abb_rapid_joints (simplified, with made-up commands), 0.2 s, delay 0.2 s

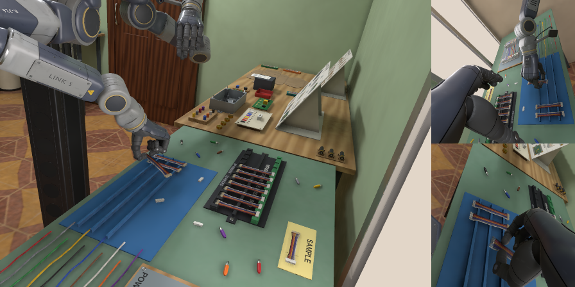R joints 95 89 -131 132 78 -26 -28, 267 -198 73, 1 1 -100, 52 85 2, 3, tips 18 33 106, 19 58 108, 7 45 64, -10 42 57, -22 41 52. L joints 41 68 -48 131 95 -83 5, 288 23 319, 5 -26 -97, -18 95 -26, 96, tips 15 12 123, 21 -106 124, 4 -106 125, -13 -107 122, -28 -104 102. Torso joints 583. Base. Camera 489 -893 490, -6 90 -44, 98 13 12
T_ROB_R: MoveAbsJ [95.3,88.8,-130.5,131.8,78.4,-26.0,-28.0], v10, fine, tool0;
T_ROB_R: g_MoveTo 3.2;
T_ROB_R: Set_thumb [17.8,33.4,106.4];
T_ROB_R: Set_index [18.5,58.5,108.1];
T_ROB_R: Set_middle [6.7,44.7,64.3];
T_ROB_R: Set_ring [-10.2,42.1,57.4];
T_ROB_R: Set_little [-22.0,41.0,52.5];
T_ROB_L: MoveAbsJ [41.2,68.2,-48.4,131.4,95.1,-83.2,4.9], v10, fine, tool0;
T_ROB_L: g_MoveTo 96.0;
T_ROB_L: Set_thumb [15.1,12.0,123.1];
T_ROB_L: Set_index [21.1,-105.7,124.2];
T_ROB_L: Set_middle [4.0,-106.2,125.3];
T_ROB_L: Set_ring [-12.5,-106.9,121.5];
T_ROB_L: Set_little [-28.1,-104.4,102.2];
Set_torso [583.4];
Set_base [0.0,0.0,0.0];

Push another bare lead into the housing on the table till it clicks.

T_ROB_R: MoveAbsJ [101.5,75.5,-122.3,131.3,41.3,-41.7,25.9], v300, fine, tool0;
T_ROB_R: g_MoveTo 0.3;
T_ROB_R: Set_thumb [17.8,37.4,104.4];
T_ROB_R: Set_index [19.5,53.0,105.1];
T_ROB_R: Set_middle [6.8,44.7,63.3];
T_ROB_R: Set_ring [-10.2,43.1,56.2];
T_ROB_R: Set_little [-21.3,41.5,52.0];
T_ROB_L: MoveAbsJ [41.2,68.4,-48.4,131.2,95.2,-83.2,4.9], v10, fine, tool0;
Set_torso [581.8];
